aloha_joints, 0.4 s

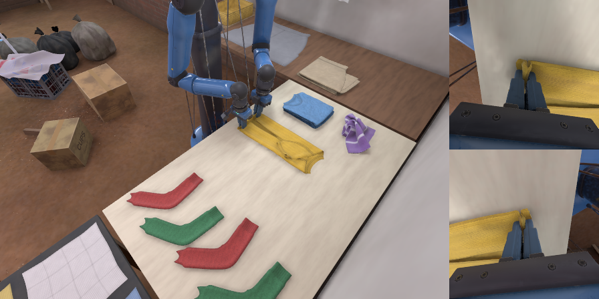R joints -17 -25 127 9 -99 -72, 273 -121 771, 1 16 -99, -100 -1 -1, 7. L joints -45 -13 118 6 -98 -44, 272 -11 772, 1 -16 -99, 100 0 1, 8. Torso joints 643. Base. Camera 790 -717 1566, -46 42 -78, 69 72 -2
[-0.788, -0.228, 2.063, 0.109, -1.716, -0.760, 0.09, -0.301, -0.430, 2.210, 0.152, -1.725, -1.249, 0.08, 0.643, 0.000, 0.000, 0.000]

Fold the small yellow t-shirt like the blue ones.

[-0.811, -0.225, 2.183, 0.046, -1.777, -0.753, 0.09, -0.319, -0.439, 2.338, 0.123, -1.760, -1.234, 0.05, 0.643, 0.000, 0.000, 0.000]
